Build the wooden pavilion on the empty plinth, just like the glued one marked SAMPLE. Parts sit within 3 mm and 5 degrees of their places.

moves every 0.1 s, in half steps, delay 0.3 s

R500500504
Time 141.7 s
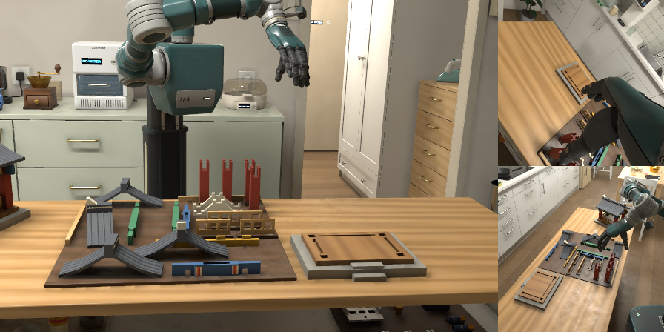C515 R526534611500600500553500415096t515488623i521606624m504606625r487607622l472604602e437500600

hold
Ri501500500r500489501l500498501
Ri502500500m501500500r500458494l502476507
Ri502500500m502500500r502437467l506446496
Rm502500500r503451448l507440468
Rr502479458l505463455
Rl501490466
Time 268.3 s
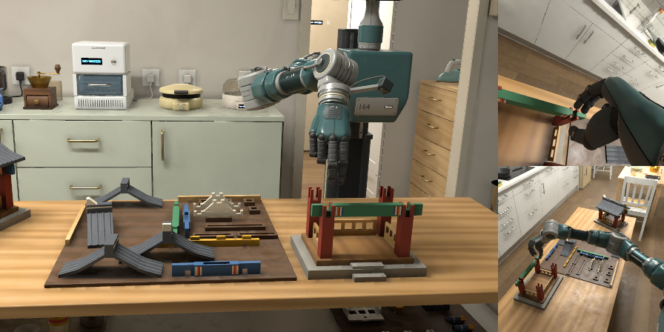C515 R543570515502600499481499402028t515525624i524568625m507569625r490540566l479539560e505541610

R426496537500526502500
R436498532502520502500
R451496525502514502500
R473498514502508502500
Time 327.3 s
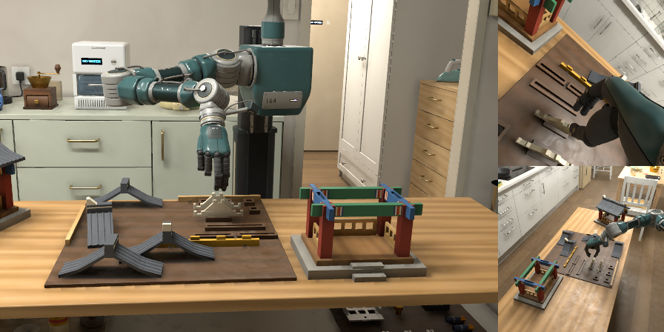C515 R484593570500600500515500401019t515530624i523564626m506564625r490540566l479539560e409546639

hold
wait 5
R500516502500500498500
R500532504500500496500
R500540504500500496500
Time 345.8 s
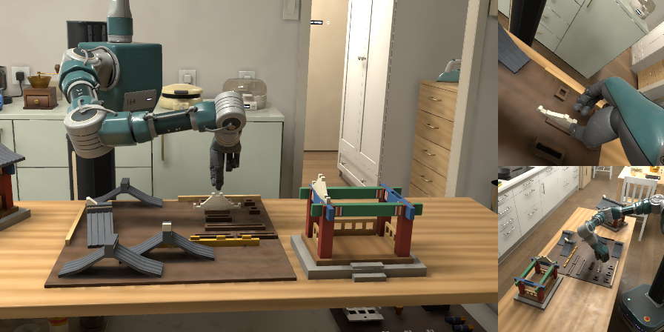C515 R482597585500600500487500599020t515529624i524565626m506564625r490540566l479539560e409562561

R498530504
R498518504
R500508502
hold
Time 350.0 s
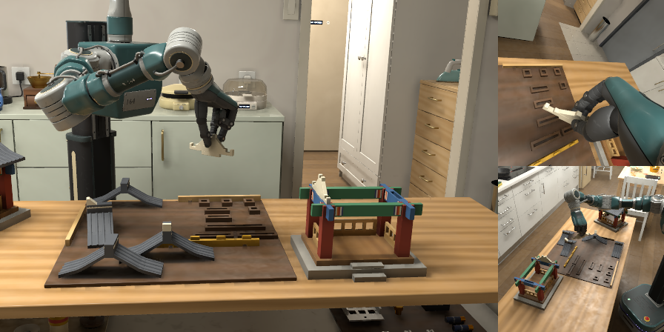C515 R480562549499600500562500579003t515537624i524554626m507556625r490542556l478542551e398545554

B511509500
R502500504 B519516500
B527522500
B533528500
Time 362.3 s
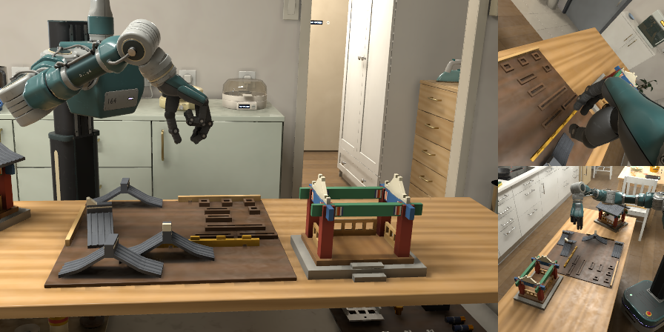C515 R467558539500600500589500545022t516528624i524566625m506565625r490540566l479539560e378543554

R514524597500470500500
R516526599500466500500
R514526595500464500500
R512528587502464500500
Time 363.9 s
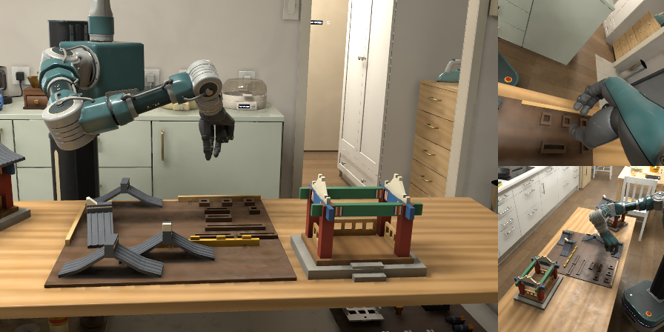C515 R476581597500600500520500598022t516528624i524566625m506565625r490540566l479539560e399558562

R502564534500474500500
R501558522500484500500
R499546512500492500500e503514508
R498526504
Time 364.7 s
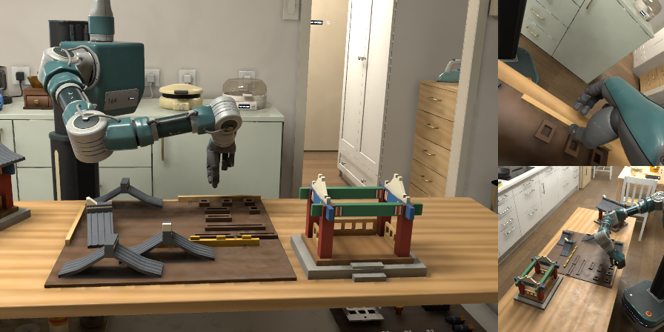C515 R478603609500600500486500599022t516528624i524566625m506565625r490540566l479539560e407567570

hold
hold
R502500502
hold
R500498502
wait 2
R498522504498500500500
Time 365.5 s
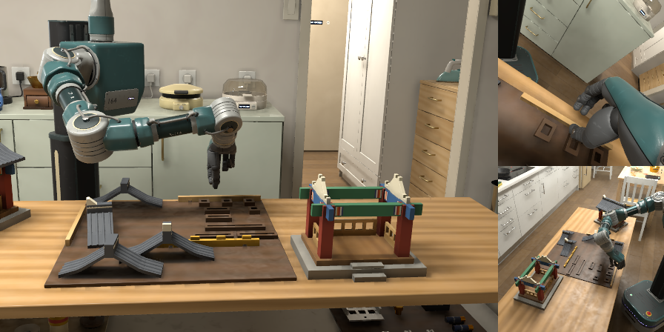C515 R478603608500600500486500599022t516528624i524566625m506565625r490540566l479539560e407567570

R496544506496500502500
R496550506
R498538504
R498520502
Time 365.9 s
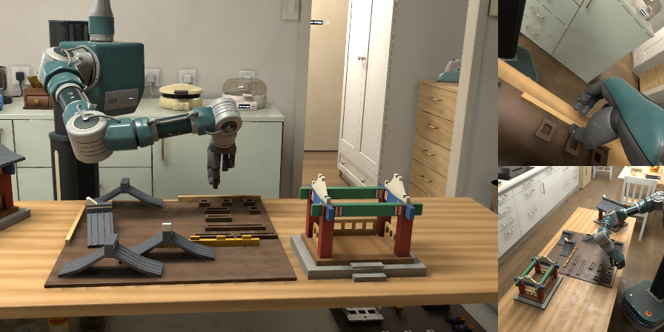C515 R478604608500600500486500599022t516528624i524566625m506565625r490540566l479539560e407568570

hold
hold
R500500502
Rt499502500i500498500m500497500
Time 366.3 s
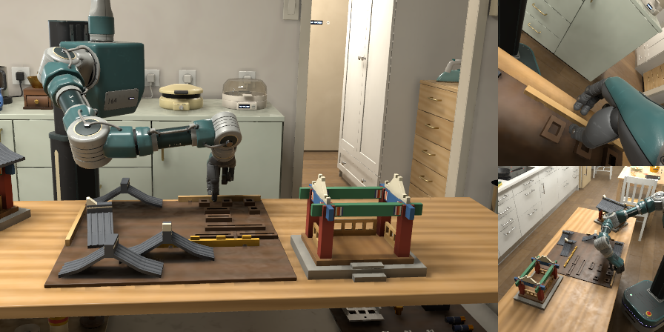C515 R478613609499600499486501599022t516528624i524566625m506565625r490540566l479539560e406571571

Rt499504500i500496500m500495500
hold
Rt500504500i500496500m500495500
Rt500503500i500496500m500495500
Rt500503500i500496500m500495500
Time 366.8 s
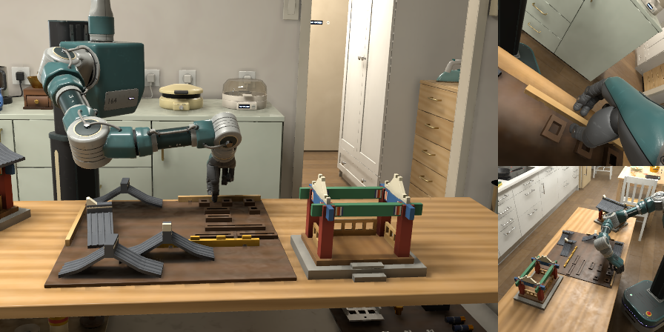C515 R478613609499600499486501599018t515530624i524564625m506563625r490540566l479539560e406571571

Rt500504500i500496500m500495500
Rt500499500i500496500m500500499
Ri500495500m500501499
Rt500501500i500498500m500499500
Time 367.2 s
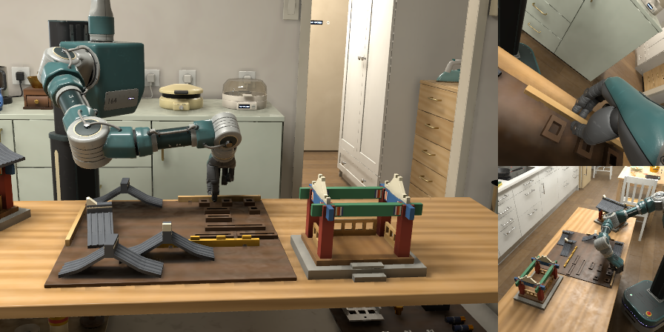C515 R478613609499600499486501599009t515534624i524559625m507557626r490540566l479539560e406571571

Rt501508498i499499499m500496499r500501499l500500499
Rt501514496i499497498m499493498r500500497l500500498
R498496502t502517495i499495498m499493497l501500497
R498478502t501515496i499494498r500500497
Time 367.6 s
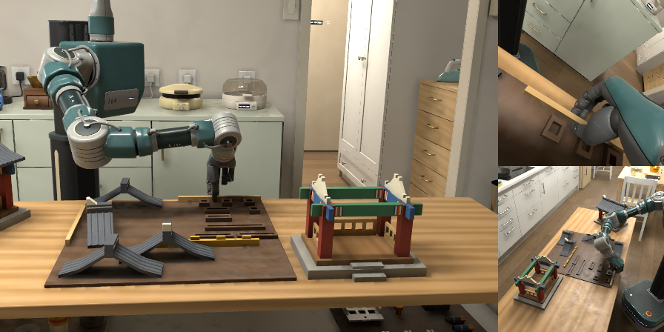C515 R478613609499600499486501599009t515532625i524555626m507557625r490540566l479539560e406571571

R500456502i499493497m500493496r500500497l501501497
R502434498500508500500t501513495m500492496r500500497
R502418494500520500500r500500497l500500498
R503416488498530500500i498494498r500500497l500500498e489464477
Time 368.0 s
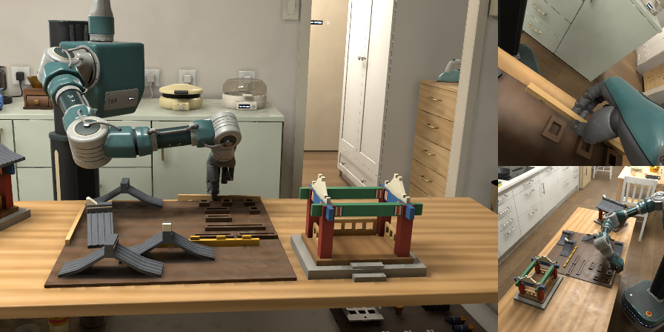C515 R478611609499600499486501599005t515536624i524557625m506556626r490540563l479539557e406571571

R505426484500536500500e485466477
R505436482500538500500r499501498l500501498
R505446480500540498500
R505454480500538498500
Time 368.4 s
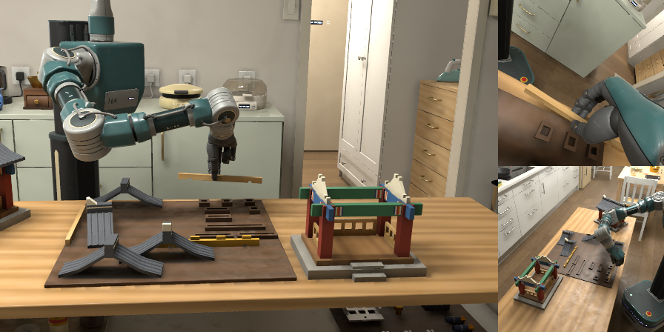C515 R478596607499600498499502600005t515535624i524556625m507555625r491540559l479540554e405565568

R507456478500538500500r500501499l500501499
R507460478500540500500
R506462476498540500500
R504464476498538498500r500501499
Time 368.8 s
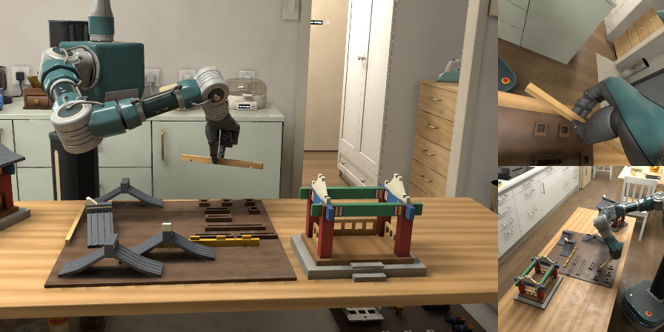C515 R479585603499600499524501597005t515535624i523556625m507555625r490540558l479541552e401560563

R506464474500538498500
R506466472500540500500
R508468471500540500500
R508470469498538498500
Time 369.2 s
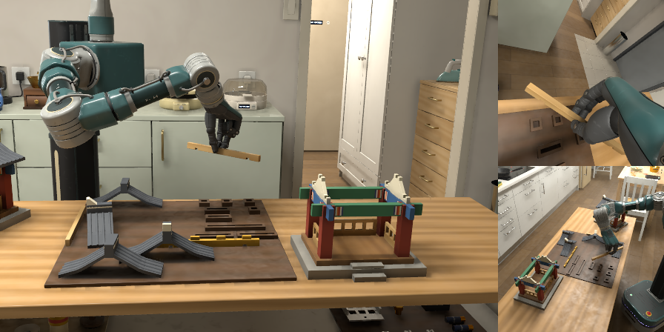C515 R481576597499600499553501585005t515535624i523556625m507555625r490541557l478541551e396556561

R508468467498538498500
R508468465500538500500e485478491
R508470463500540500500e485476491
R509470459498540500500
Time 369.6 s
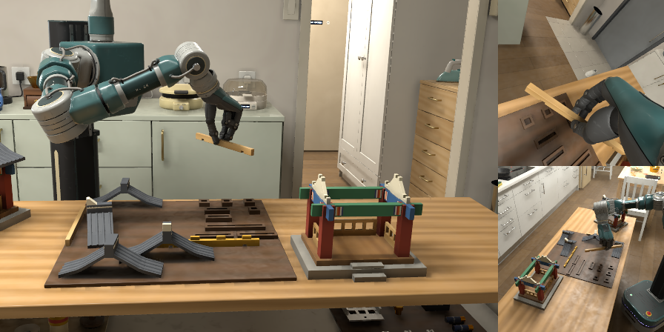C515 R482569590499600500575501566005t515535624i523556625m507555625r490542556l478541551e393553559

R509470459498538498500
R511470457500536498500
R509472457500534500500
R510476461498528500500
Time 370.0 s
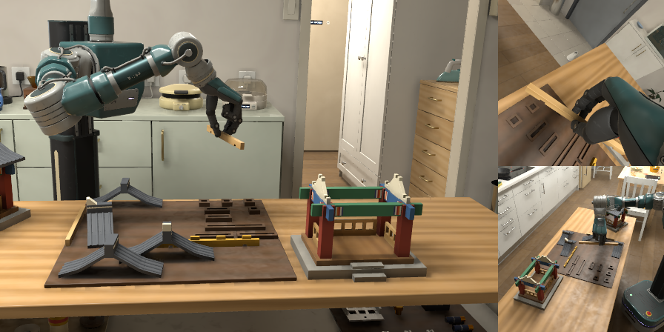C515 R484563581499600500591501542005t515535624i523556625m507555625r490542556l478541551e391548557

R508482469498522500500
R505490484
R500496496500504500500
hold
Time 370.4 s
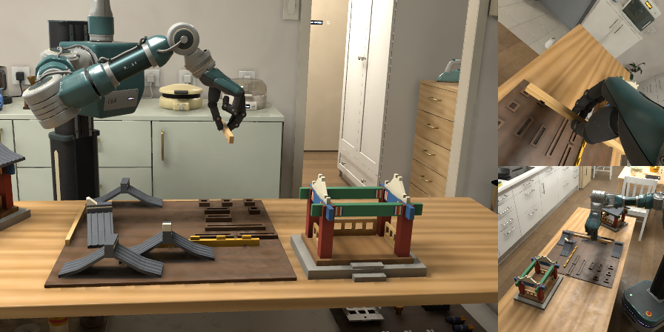C515 R486558573500600500598500521005t515535624i523556625m507555625r490542556l478541551e390545556

hold
Rt500513496r500501499 B501501500
B505504500
B514511500
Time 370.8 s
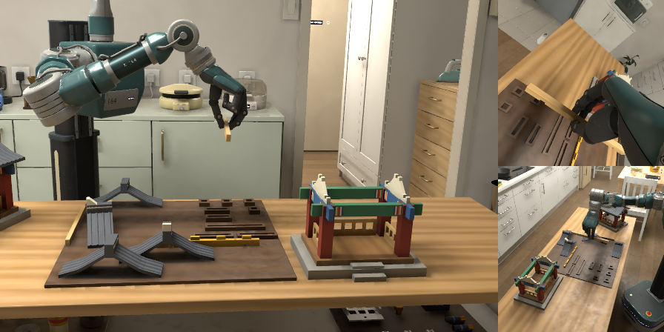C515 R487556569500600500599500513005t515535624i523556625m507555625r490542556l478541551e391544556

B524519500
B534527500
B541533501
B546537501
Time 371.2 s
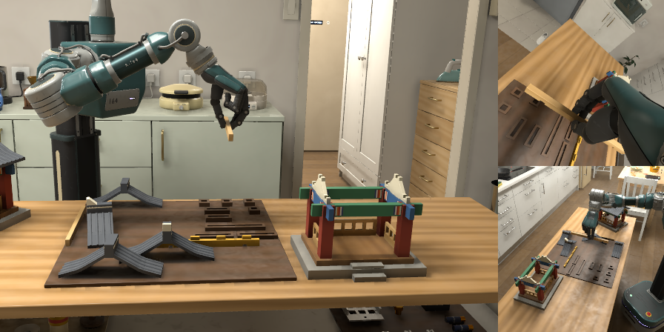C515 R489555569500600500599500513005t515535624i523556625m507555625r490543556l478541551e393544557

B549539500
B550540500
B548539500
R498498504 B545536500
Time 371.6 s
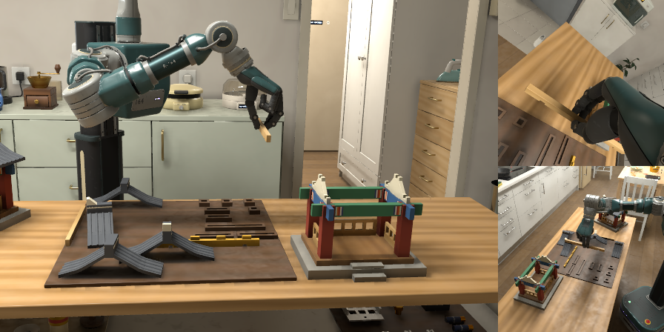C515 R511556572500600500599500513005t515535624i523556625m507555625r490543556l478541551e415544559

B539531500
B532526500
B524519500
B515512500
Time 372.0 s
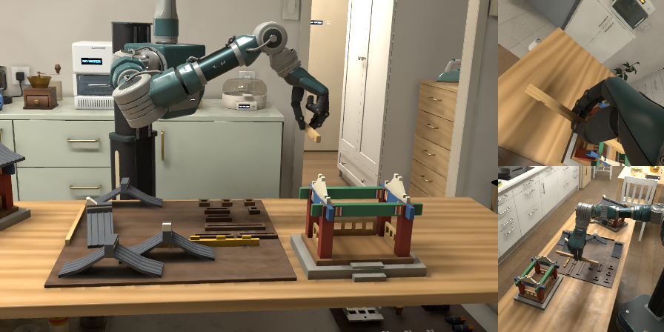C515 R538556574500600500599500513005t515535624i523556625m507555625r490543556l478541551e441544561

hold
hold
hold
hold
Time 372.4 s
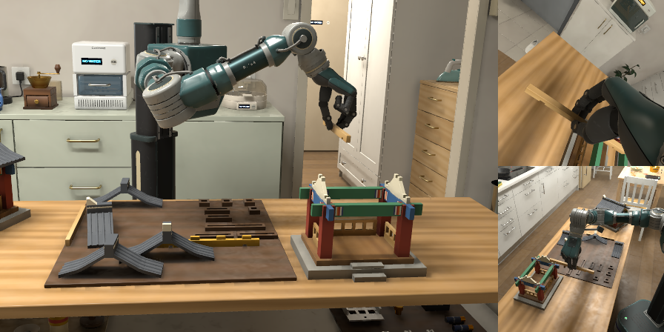C515 R552556576500600500599500513005t515535624i523556625m507555625r490543556l478541551e454544562

hold
hold
hold
hold
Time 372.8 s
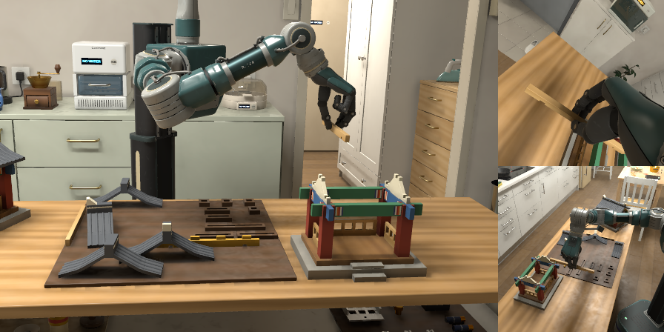C515 R550556575500600500599500513005t515535624i523556625m507555625r490543556l478541551e454544562

R503500486500510500500
R508502467500522500500
R509504455498530498500
R509504453498534498500
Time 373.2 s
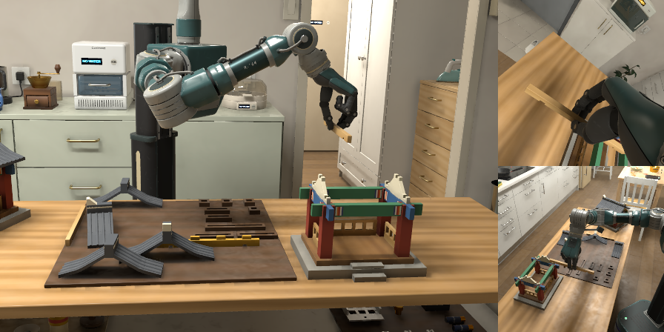C515 R551556576500600500599500513005t515535624i523556625m507555625r490543556l478541551e455544562

R509504455498538500500i500495498m498491496
R509504459498538500500
R510504463498538498500
R508504463498538498500
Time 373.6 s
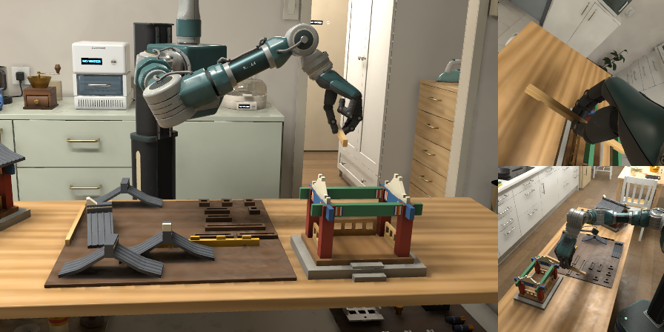C515 R553557567500600500600500494005t515535624i523556625m507555625r490543556l478541551e455543562

R508504465498536500500
R506504470498536500500
R506504472498538500500
R506504472498538500500
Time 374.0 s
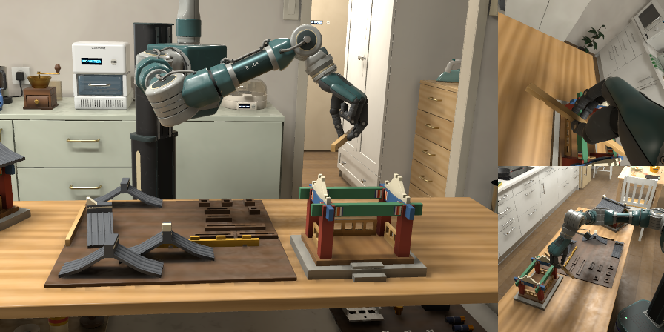C515 R556558558501600500594499466005t515535624i524556625m505555625r490543556l478541551e456543563

R506504474498538500500
R506506476498536500500e520490507
R507506478498536500500
R505504478498538500500
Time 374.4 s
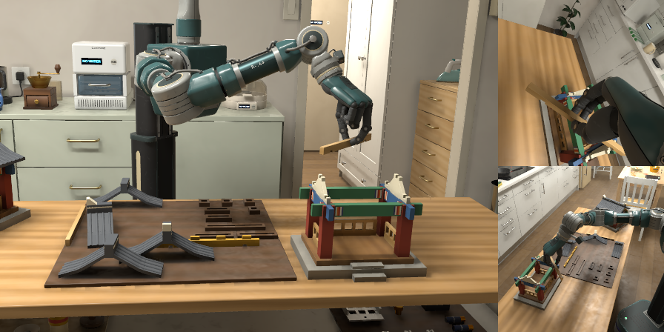C515 R557559551500600499581499442005t515535624i524556625m505555625r490543556l478541551e459542564

R505506480498538500500
R505506478498538500500
R503506480498536500500
R503506482498536500500
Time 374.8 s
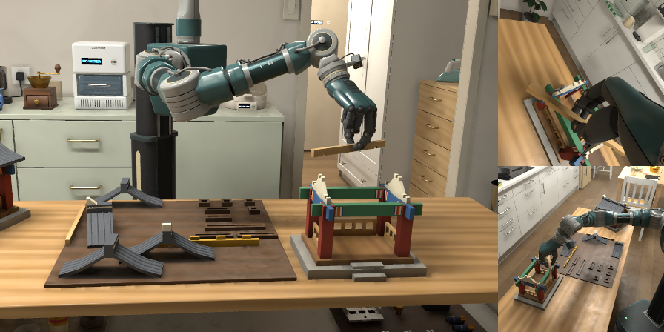C515 R559561545500600499563499422005t515535624i524556625m505555625r490543556l478541551e464540565

R503510484498536500500
R505514484498536500500
R503524488498530500500
R502534494498522500500
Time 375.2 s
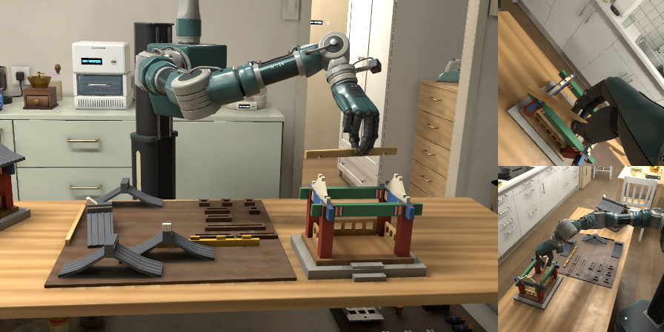C515 R560562540500600498539499408005t515535624i524556625m505555625r490543556l478541551e470540568

R498544498498512500500
R498542500
R498528502
R500508504500500500500
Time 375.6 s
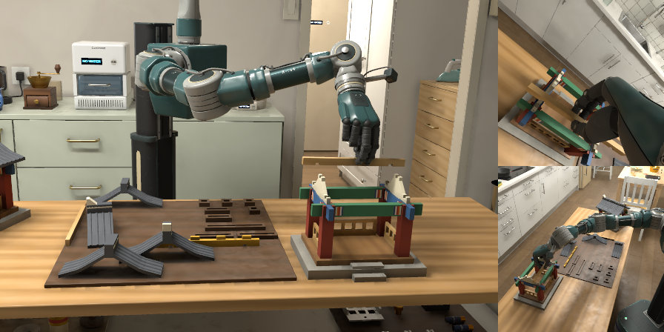C515 R561568537499600498518498402005t515535624i524556625m505555625r490543556l478541551e475541571

hold
hold
R498498502
hold
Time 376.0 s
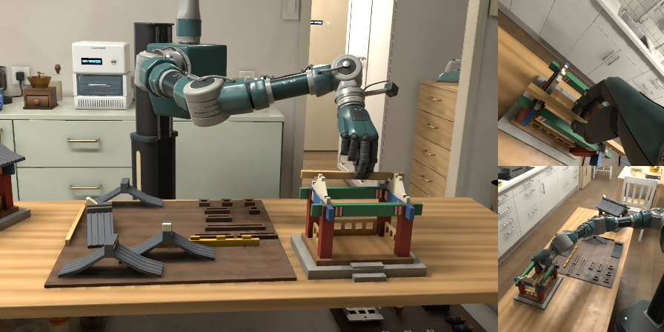C515 R561574536499600498517498401005t515535624i524556625m505555625r490543556l478541551e475544571

hold
R496498502
Rt499513496m500492496
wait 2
Re502494500
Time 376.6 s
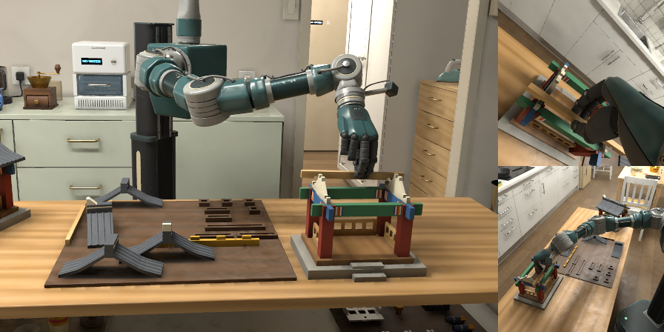C515 R560574536499600498516498401005t515535624i524556625m505555625r490543556l478541551e475544571

R500502506502500498500
R498506506502500496500
R498508504502498496500
R500510504
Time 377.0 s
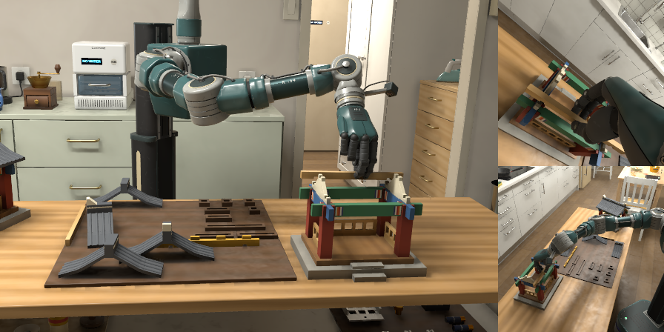C515 R560574536499600498516498401005t514535624i524556625m506555625r490543556l478541551e474544571

R500510502
R500512504
R498510502
R498510502
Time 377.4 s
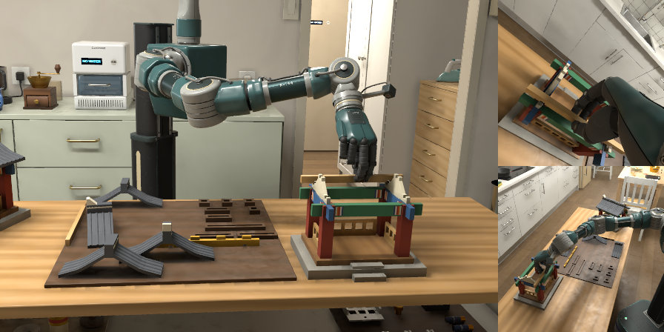C515 R561576537501600499517499401005t514535624i524556625m506555625r490543556l478541551e473545570

R498506502
hold
hold
Rt500509497i499496499m500495497
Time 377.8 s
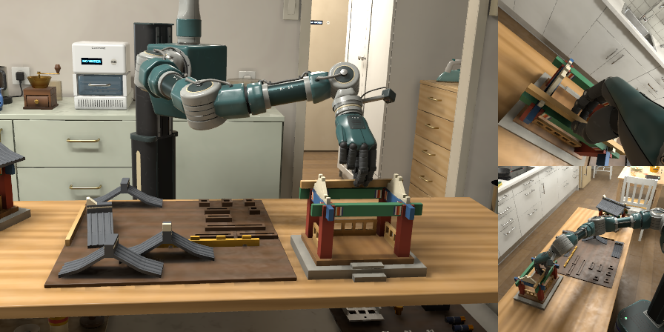C515 R561579536501600499517499401005t514535624i524556625m506555625r490543556l478541551e473546570

Rt500502500i500499500m500499500
Rt500499500i500501500m500501500
Rt500499500i500502500m500501500
Rt500498500i500502500m500502500
Rt500498500i500503500m500503500
Rt500494500i500507500m500509500r500499502l500499501
Rt500492500i500510500m500512500r500498506l500499504
Rt501494500r500499504l500499503
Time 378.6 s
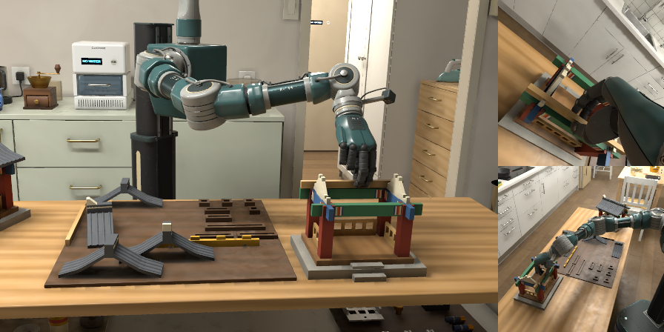C515 R561579536501600499517499401010t514532625i524558625m506557625r490543556l478541551e473546570

Ri500505500r500499503l501499505
Rr500499505
Rl501499504
R498494504i499500500r500501503l500500502
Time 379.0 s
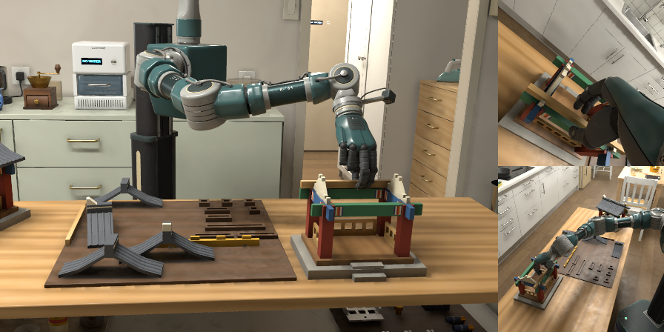C515 R561579536501600499517499401028t515525625i524568625m506569625r490541560l478540554e473546570

R498478504r500500502l500500502
R496462502500498500500l500500501
R490452501500488500500
R482454497500480500500
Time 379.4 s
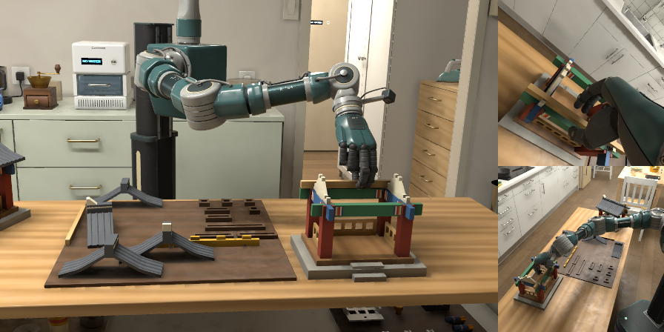C515 R560578537501600499517499401030t515524625i524569625m506570626r490540565l479539559e473546570

R474460496500472500500
R466466494500468502500
R459472493500468502500
R457476491502468500500e444494477
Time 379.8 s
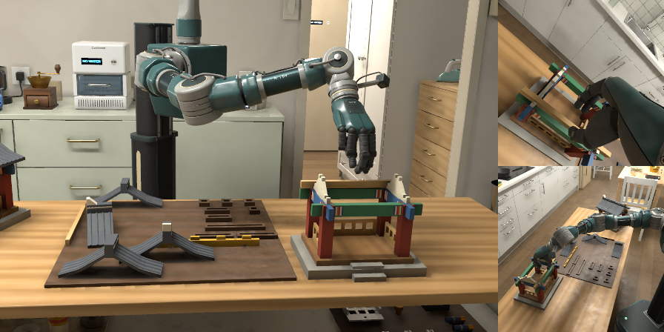C515 R558569536501600499527499404030t515524625i523569625m506570626r491540566l479539560e470543568

R455480491502470500500e445494479
R455480491500474500500e449496483
R457484493500478502500e453498487
R464488494502484502500
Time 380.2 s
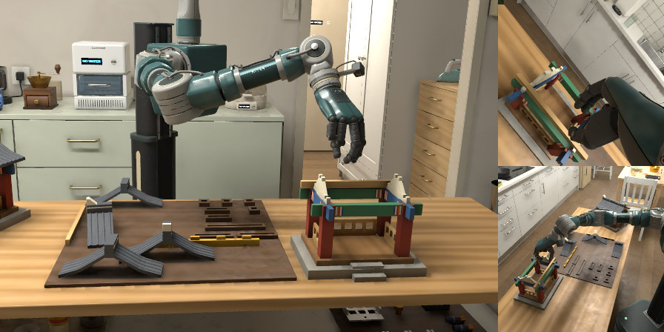C515 R549564533501600500549499413030t515524625i523569625m506570626r491540566l479539560e459542563

R478494497
R494496502500498500500
R500498504
hold
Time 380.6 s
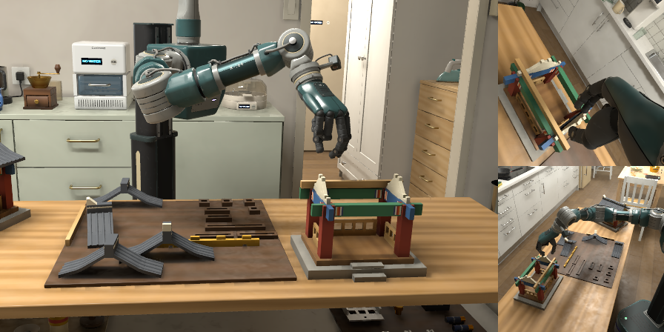C515 R541561531500600500561500420030t515524625i523569625m506570626r491540566l479539560e449541560

B500500499
B500503493
B500507483
B501513471
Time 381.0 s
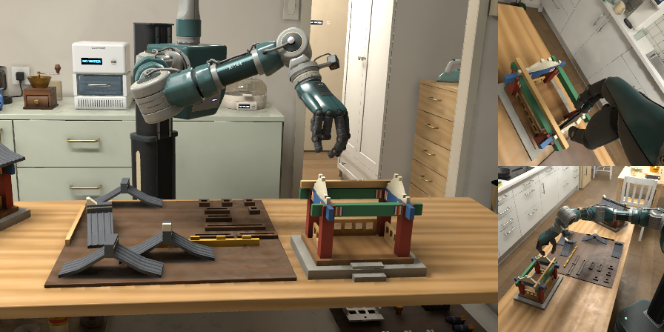C515 R541561531500600500561500421030t515524625i523569625m506570626r491540566l479539560e448541560

B501517461
B502522451
B502525443
B503529435
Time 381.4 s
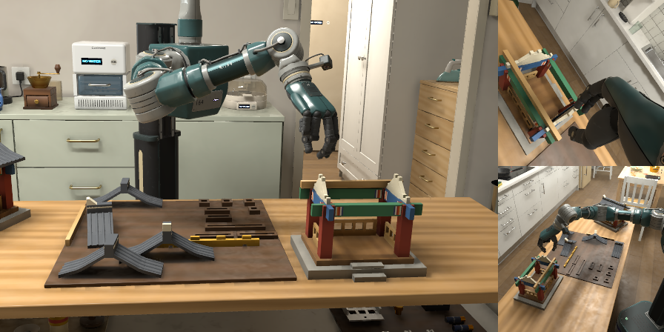C515 R534561528500600500556500417030t515524625i523569625m506570626r491540566l479539560e444541562

B504531429
B504533424
B504534421
B504535419
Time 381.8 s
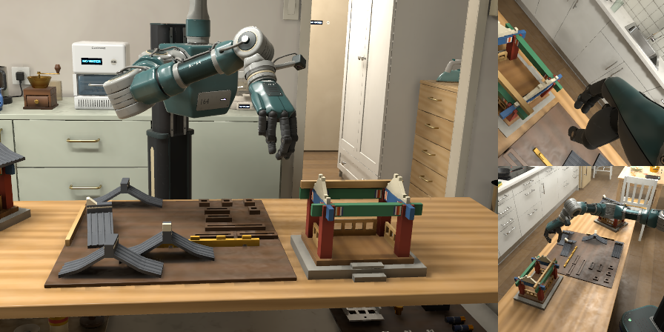C515 R512561523500600500541500409030t515524625i523569625m506570626r491540566l479539560e430541571

B505536418
B505535419
B504534422
B504532426
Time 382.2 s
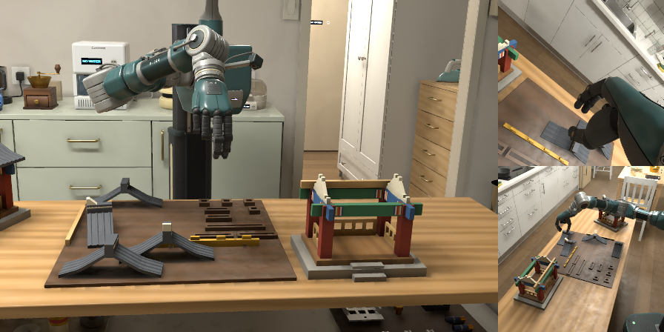C515 R482561522500600500518500402030t515524625i523569625m506570626r491540566l479539560e414541587

B503530432
B503526439
B502523447
B502519456
